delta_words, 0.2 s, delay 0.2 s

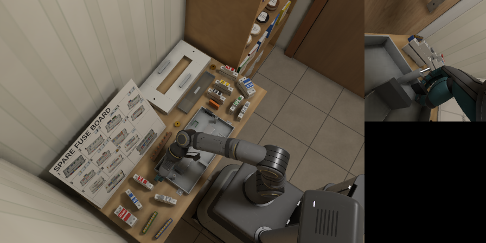R -48 1266 274, -25 97 1, -55 -13 -82, 23, tips 13 22 104, 19 58 105, 5 57 105. Base. Camera 1290, 2 93 37, 100 -3 0

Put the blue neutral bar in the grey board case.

R up 77 near 6 cw 5 tipright 1 open 1t500500500i500500500m500500500 B500500500
